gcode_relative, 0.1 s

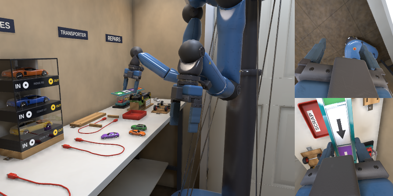R 434 -293 150, 19 -4 -98, 86 -47 19, 58. L 312 414 143, 13 11 -98, 29 -96 -7, 94. Base. Camera 508 1064 356, -13 -97 -19, -99 13 -1

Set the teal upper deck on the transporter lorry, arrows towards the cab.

T1 G91 G1 X-0.7 Y-9.5 Z0.0 A0.0 B0.0 C0.0 S49.7
